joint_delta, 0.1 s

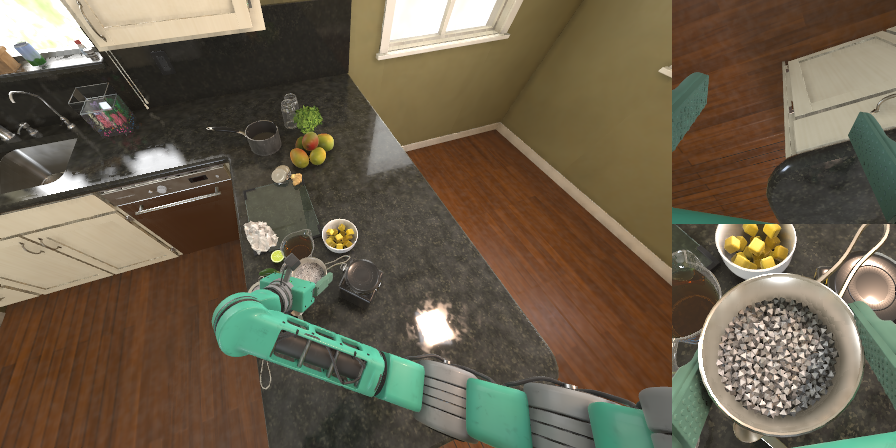R joints -36 1 32 77 66 153 1, 455 -115 1139, 24 -68 -70, -80 -54 25, 88. L joints 35 -48 65 94 125 143 -52, 274 424 1103, 2 0 -100, 63 -78 1, 104. Torso joints 593. Base. Head -37 58. Camera 254 -41 1721, 42 -32 -85, -60 -80 0

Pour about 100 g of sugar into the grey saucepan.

R500499501501499501498472 L499501501498498501500500 B543456553
